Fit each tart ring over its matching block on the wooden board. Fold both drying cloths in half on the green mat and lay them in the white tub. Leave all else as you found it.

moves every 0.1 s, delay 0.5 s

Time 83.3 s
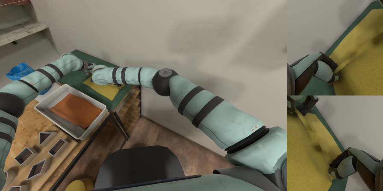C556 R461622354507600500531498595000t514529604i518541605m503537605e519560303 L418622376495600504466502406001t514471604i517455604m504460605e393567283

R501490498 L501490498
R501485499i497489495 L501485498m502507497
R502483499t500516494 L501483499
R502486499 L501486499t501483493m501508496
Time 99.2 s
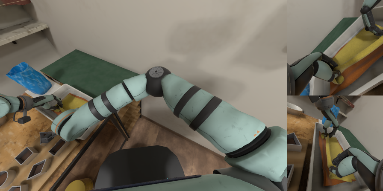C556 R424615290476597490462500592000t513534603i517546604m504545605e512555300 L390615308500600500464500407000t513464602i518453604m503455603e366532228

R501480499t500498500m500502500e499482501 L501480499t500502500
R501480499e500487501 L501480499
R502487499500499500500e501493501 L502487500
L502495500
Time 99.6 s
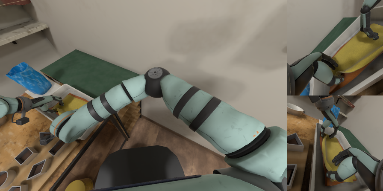C556 R423614289476597490462500592037t512515604i517565605m504564605e511554299 L389614308500600500464500407037t513485604i518435606m503435605e367530227

hold
hold
hold
R501498499
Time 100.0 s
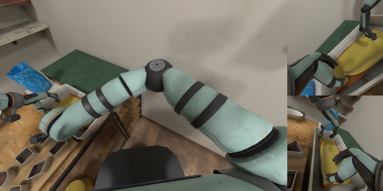C556 R423607289476597490461500592040t512513604i517566605m504566605e511549300 L389607308500600500464500407040t513487604i518434605m503434605e368526225

hold
R500498500
hold
hold
hold
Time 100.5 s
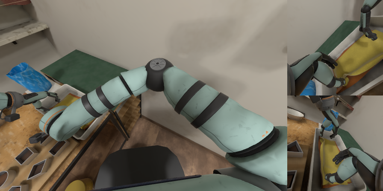C556 R423607289476597490461500592040t512513604i517566605m504566605e511548300 L389607308500600500464500407040t513487604i518434605m503434605e368526225

R505488501e500486501 L502499499504499502500
R509478504500501499500t500497500i500502500m500503500e504472503 L502500499507498504500
R515477508501501498500t500492500i500508500m500508500e510475506 L501500499508497506500
R520480512501501498500t500487500i500513500m500513500 L502500499509497506500
R522482514501501498500t500483500i500517500m500516500 L504501499510498506500
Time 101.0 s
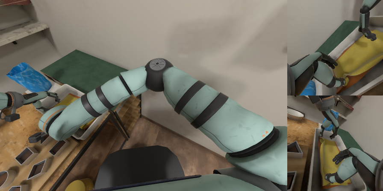C556 R423607289476597490461500592040t512513604i517566605m504566605e511548300 L389607308500600500464500407040t513487604i518434605m503434605e368526225

R525482516501502497500t501483499i500515499m500517500 L504502499510498506500
R528481518501502497500i500510498 L504502499511496507500
R530479519501502496500 L503502500512496507500
R533476520501502496500 L503504502511496506500
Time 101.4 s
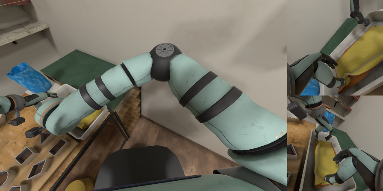C556 R428599292478597491462500592050t512508605i517570605m504571605e513539302 L389608308493599510467507406040t513487604i518434605m503434605e369524224

R533476521502502496500t500499500i500501500 L503506504509496505500
R528481518501501496500 L503509506505498503500
R520487512500501497500 L501511507
R510493505 L498511507
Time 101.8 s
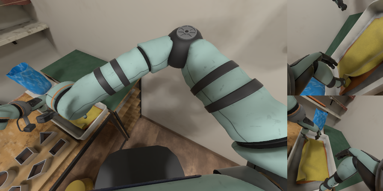C556 R439591300481598493464500593081t513491604i517588604m504589606e523533306 L390609308483595525470519406040t513487604i518434605m503434605e368524223

L495509507
R500498499 L492504507
L489499506
L488498506
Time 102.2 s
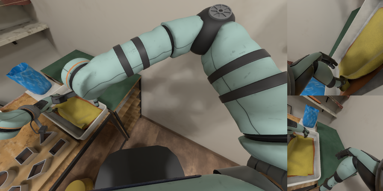C556 R453582309486599495466500594081t513489603i517589604m504590605e538524310 L390614312477591534473527408040t513487604i518434605m503434605e366532227

L488498506501500501500
L488498506
L488497506500500500500
L489493505498500499500
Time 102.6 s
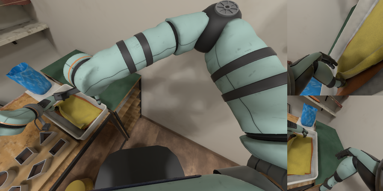C556 R453582309487599495467500594081t513489603i517589604m504590605e538524310 L387617315477591534473527408040t513487604i518434605m503434605e365535228

L491488503496500498500
L495483501494501497500
R502498499 L497479499493501496500
L498478498493501496500
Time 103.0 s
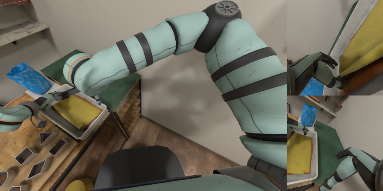C556 R453582309487599495467500594081t513489603i517589604m504590605e538524310 L381617318476591534472527408040t513487604i518434605m503434605e365535229

L498479498493501496500
L500481498494501495500
L502488499496502497500
hold
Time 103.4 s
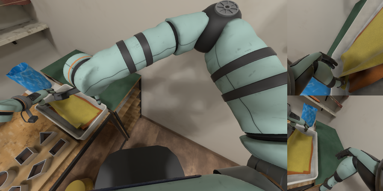C556 R453582309487599495467500594081t513489603i517589604m504590605e538524310 L378612319480594527473521406040t513487604i518434605m503434605e366532228

hold
hold
hold
hold
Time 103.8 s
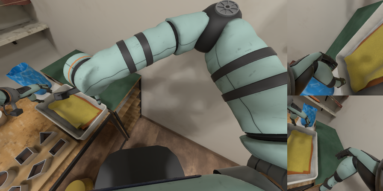C556 R453582309487599495467500594081t513489603i517589604m504590605e538524310 L377604319487597519472515405040t513487604i518434605m503434605e367527226

hold
L502499499
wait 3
L507491505499500499500t500505500i500495500m500495500
L513483512497500497500t500511500i500489500m500489500
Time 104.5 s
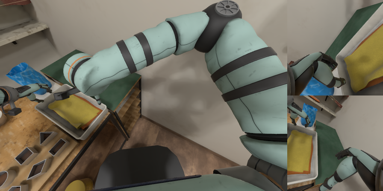C556 R453582309487599495467500594081t513489603i517589604m504590605e538524310 L377603319487598518471514405040t513487604i518434605m503434605e367527226

L520475519494500496500t500516500i500484500m500484500
L525469523493501495500t500518499i500485500m501483500
L527466525493501495500t500514499i500489500m501487500e501504527
L526467525492500495500i500493499
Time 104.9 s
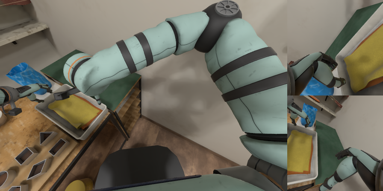C556 R453582309487599495467500594081t513489603i517589604m504590605e538524310 L378602320488598517472513405042t513488604i518433605m503433605e367527227

L521472520494500496500
L515480514496500497500
L508489507
L503496501
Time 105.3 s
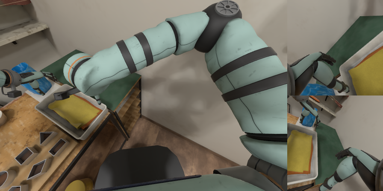C556 R453582309487599495467500594081t513489603i517589604m504590605e538524310 L387592328494599509472507404078t513506604i518415606m503416605e367529232

hold
L501498498
hold
hold
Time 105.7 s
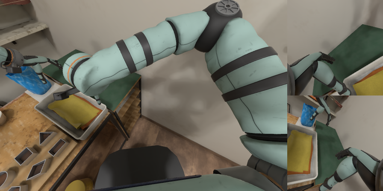C556 R453582309487599495467500594081t513489603i517589604m504590605e538523309 L394582336500600500472500404081t513510603i518411604m504411605e368530243

hold
hold
hold
hold
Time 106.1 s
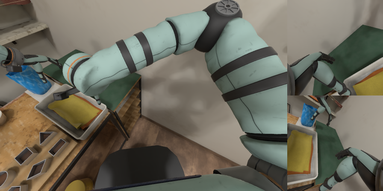C556 R453582309487599495467500594081t513489603i517589604m504590605e538523310 L395582336500600500472500404081t513511603i518411604m504411605e368530243

hold
hold
hold
hold
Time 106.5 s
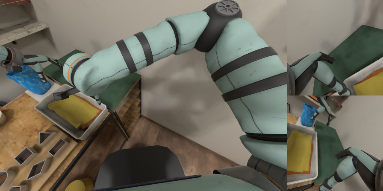C556 R453582309487599495467500594081t513489603i517589604m504590605e538523310 L395582336500600500472500404081t513511603i518411604m504411605e368530243

hold
hold
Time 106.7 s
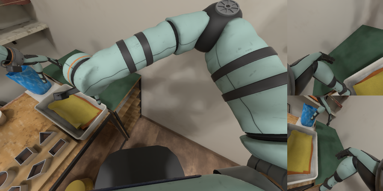C556 R453582309487599495467500594081t513489603i517589604m504590605e538523310 L395582336500600500472500404081t513511603i518411604m504411605e368530243

hold
hold
hold
hold
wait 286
done
